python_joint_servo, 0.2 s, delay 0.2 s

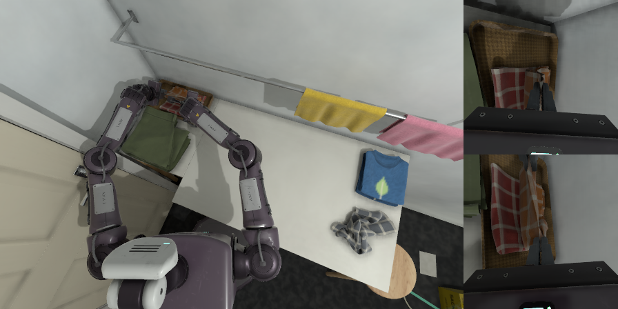R joints 96 -3 -107 47 -44 -11 66, 762 76 109, 68 20 -70, 72 -31 62, 2. L joints 99 17 -126 36 -35 22 15, 825 230 98, 59 -16 -79, 71 -37 61, 3. Torso joints 627. Base. Camera 165 -198 988, 32 8 -94, -1 -100 -9
right.servo_j([1.672, -0.056, -1.862, 0.817, -0.767, -0.195, 1.145])
right.gripper.move(0.002)
left.servo_j([1.727, 0.293, -2.208, 0.625, -0.606, 0.377, 0.263])
left.gripper.move(0.003)
torso.move(0.627)
base.move(0.000, 0.000, 0.000)

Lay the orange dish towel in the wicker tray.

right.servo_j([1.621, -0.076, -1.794, 0.763, -0.855, -0.083, 1.170])
right.gripper.move(0.001)
left.servo_j([1.693, 0.197, -2.317, 0.492, -0.743, 0.540, 0.237])
left.gripper.move(0.000)
